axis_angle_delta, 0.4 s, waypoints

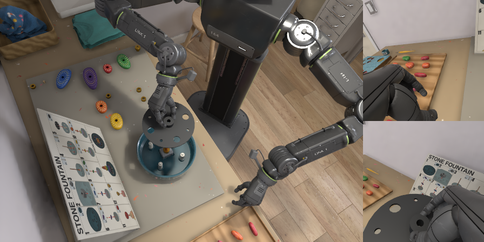R 524 5 284, 11 48 -87, 97 -23 0, 15, tips 12 20 104, 12 56 106, 6 38 53, -8 36 47, -18 35 43. L 551 304 123, 18 -39 -90, -96 -26 -8, 15, tips 13 -20 104, 13 -59 105, 6 -37 62, -8 -33 55, -18 -33 50. Base. Camera 884 227 1068, -43 -21 -88, -55 83 7

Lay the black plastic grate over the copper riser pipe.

right position: 0.2 -0.2 -14.9; rotation: -0.53 -0.38 0.76 0.5; gripper: 0.0; thumb: 0.2 1.9 -0.5; index: 0.3 -1.8 -0.6; middle: 0.0 0.0 0.0; ring: 0.0 0.0 0.0; little: 0.0 0.0 0.0
left position: 0.0 0.0 0.0; rotation: 1.00 0.04 0.02 0.1; gripper: 1.5; thumb: 0.0 0.0 0.0; index: 0.0 0.0 0.0; middle: 0.0 0.0 0.0; ring: 0.0 0.0 -0.1; little: 0.0 0.0 -0.1
base: 0.0 0.0 0.0
